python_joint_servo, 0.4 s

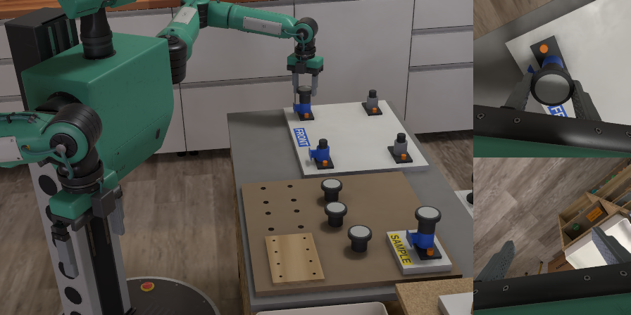R joints 7 111 8 109 114 -97 21, 423 -511 331, 0 0 -100, 0 100 0, 110. L joints 81 112 -89 104 -88 82 80, 300 699 106, 0 0 -100, 100 -4 0, 54. Torso joints 544. Base. Camera 1037 -1128 942, -42 77 -48, 89 46 -5
right.servo_j([0.117, 1.929, 0.140, 1.903, 1.996, -1.690, 0.362])
right.gripper.move(0.110)
left.servo_j([1.413, 1.957, -1.552, 1.817, -1.542, 1.436, 1.394])
left.gripper.move(0.054)
torso.move(0.544)
base.move(0.000, 0.000, 0.000)

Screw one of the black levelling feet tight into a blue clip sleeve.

right.servo_j([0.115, 1.931, 0.142, 1.901, 1.999, -1.691, 0.361])
left.servo_j([1.414, 1.962, -1.549, 1.821, -1.543, 1.430, 1.140])
left.gripper.move(0.043)
torso.move(0.543)
